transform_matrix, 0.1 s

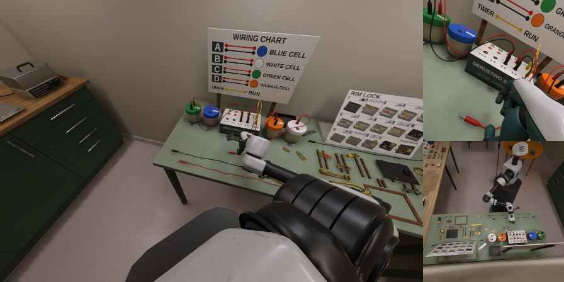R 359 -403 75, 22 9 -97, 70 -71 9, 25, tips 16 19 107, 16 75 107, 6 44 74, -10 40 66, -21 39 60. Base. Head -32 50. Camera 59 -45 657, 54 -34 -77, -54 -84 0
matrix: 0.684 0.696 0.219 0.359 0.697 -0.712 0.086 -0.403 0.216 0.094 -0.972 0.075; gripper: 0.025; thumb: 0.016 0.019 0.107; index: 0.016 0.075 0.107; middle: 0.006 0.044 0.074; ring: -0.010 0.040 0.066; little: -0.021 0.039 0.060
base: 0.000 0.000 0.000
head: -0.565 0.871

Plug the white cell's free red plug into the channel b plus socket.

matrix: 0.685 0.696 0.215 0.362 0.691 -0.714 0.111 -0.401 0.230 0.073 -0.970 0.060; gripper: 0.020; thumb: 0.017 0.025 0.107; index: 0.016 0.071 0.107; middle: 0.006 0.044 0.075; little: -0.021 0.040 0.060
